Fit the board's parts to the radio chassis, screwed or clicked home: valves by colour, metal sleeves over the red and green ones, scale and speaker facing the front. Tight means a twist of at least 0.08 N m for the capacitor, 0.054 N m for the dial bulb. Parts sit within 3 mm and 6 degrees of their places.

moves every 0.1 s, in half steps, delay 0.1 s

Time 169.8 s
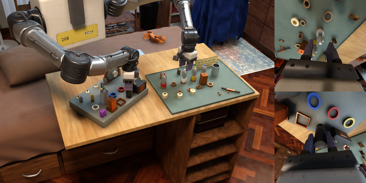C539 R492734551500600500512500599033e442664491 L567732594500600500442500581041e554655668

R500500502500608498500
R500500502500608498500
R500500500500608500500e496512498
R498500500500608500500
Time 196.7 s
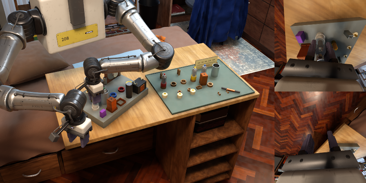C539 R448713443500600500411500546042e369672464 L452735527500600500442500582027e530688553

hold
hold
hold
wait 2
L500474500
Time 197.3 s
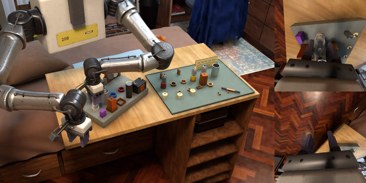C539 R448713442500600500411500546042e369672464 L452736527500600499442500582038e530689553

L502448500500498500483
L508426500500494500500
L518424501500488500500
L538448504500480500500
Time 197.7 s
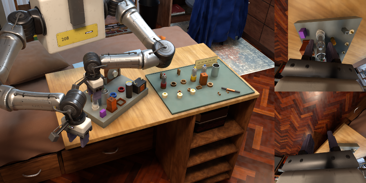C539 R448713442500600500411500546042e369672464 L452727527500600499441501581036e531684551

L561480506500472500500
L587506509502468500500
L605516509502466500500
L615520509500464500500
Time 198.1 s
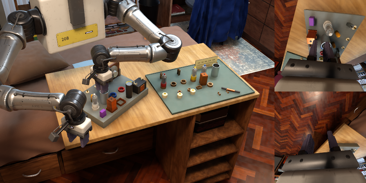C539 R448713442500600500411500546042e369672464 L464720528500600499428500569021e540680559

L617520509500464500500
L617520509500464500500e558488597
L615518509500464498500
L617518509500464498500
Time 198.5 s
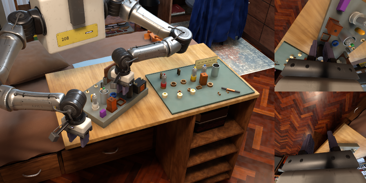C539 R448713443500600500411500546042e369672464 L488724530500600500412500548021e554680578

L615518509500464500500
L615518513500464500500
L615520515500464500500
L615520517500462500500
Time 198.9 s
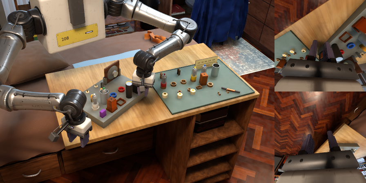C539 R448713442500600500411500546042e369672464 L512728532500600500403500524021e561677597

L613520519500462500500
L614520523500462498500e512482563
L612518525500464498500
L612518529500464498500
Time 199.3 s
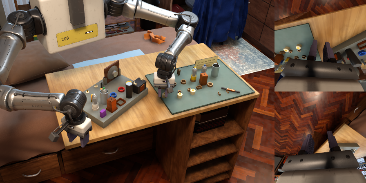C539 R448713443500600500411500546042e369672464 L535732536500600500400500497021e564675611

L610520533500464500500
L610520535500464500500
L611518537500464500500
L609520541500464500500
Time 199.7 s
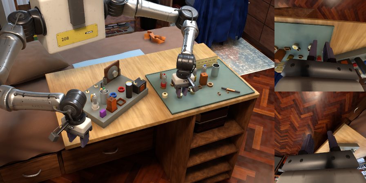C539 R448713443500600500411500546042e369672464 L558736542500600500404500472021e565673622

L607520543500464498500
L605520546500464498500
L603518548500464500500e499492518
L603518550500464500500
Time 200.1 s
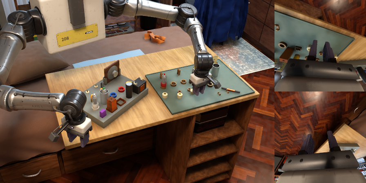C539 R448713443500600500411500546042e369672464 L581740551500600500415500448021e565673628

L605518550500464498500
L603520552500464498500
L603520552500464500500
L603520552500464500500
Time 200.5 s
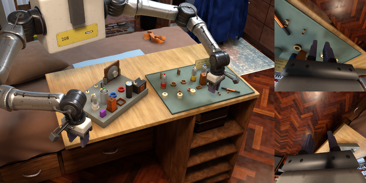C539 R448713443500600500411500546042e369672464 L602744561500600500431500428021e565673629

L601520548500466498500
L591520540500468498500
L578522533500472498500
L564522524500478500500
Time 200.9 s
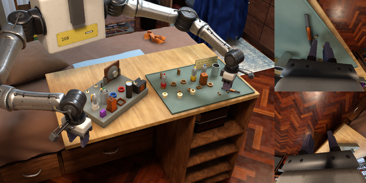C539 R448713443500600500411500546042e369672464 L623748571500600500451500413021e564677622

L547520515502484500500
L524512504
L508504498500498498500
hold
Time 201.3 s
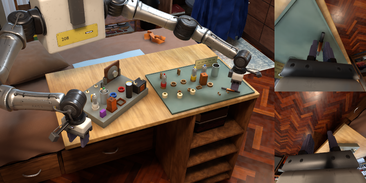C539 R448713442500600500411500546042e369672464 L633752575499600500462500408021e562681608

hold
L500512498
L498524496
L498528496
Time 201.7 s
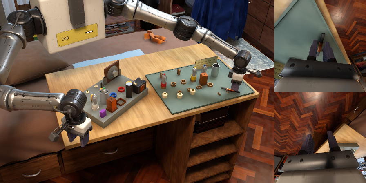C539 R448713443500600500411500546042e369672464 L633752575500600500462500408021e562681607

L498522500
L500512500
hold
hold
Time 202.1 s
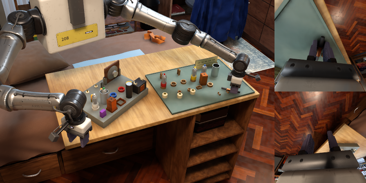C539 R448713442500600500411500546042e369672464 L633757575500600500462500408021e560684602

L500500500500500500479
hold
hold
hold
hold
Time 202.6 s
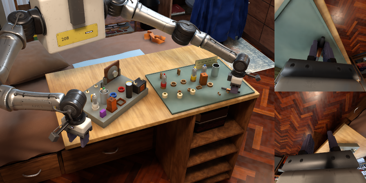C539 R448713443500600500411500546042e369672464 L633757574500600500462500408016e560684601

hold
hold
hold
L501498510
L499496522
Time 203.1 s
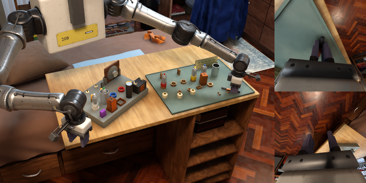C539 R448713442500600500411500546042e369672464 L633757574500600500462500408012e560684601

L498498530
L498502528500500500511
L499502514
hold
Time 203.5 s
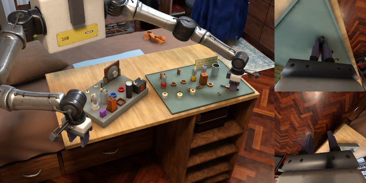C539 R448713443500600500411500546042e369672464 L633757580500600500462500408012e562683610

hold
hold
hold
hold
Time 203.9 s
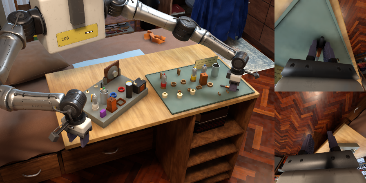C539 R448713443500600500411500546042e369672464 L633757580500600500462500408023e562683611

hold
L500496500
L498482500
L494466504500500500497e515472541
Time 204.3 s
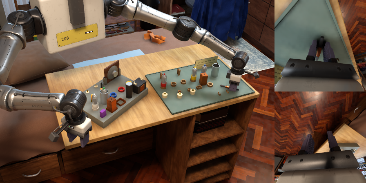C539 R448713442500600500411500546042e369672464 L633756580500600500462500408023e562683611

L485472509
L473486514
L477498509
L488500505500502502500
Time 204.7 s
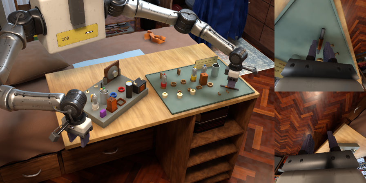C539 R448713443500600500411500546042e369672464 L629752582501600500462500408021e564678622

hold
hold
hold
hold
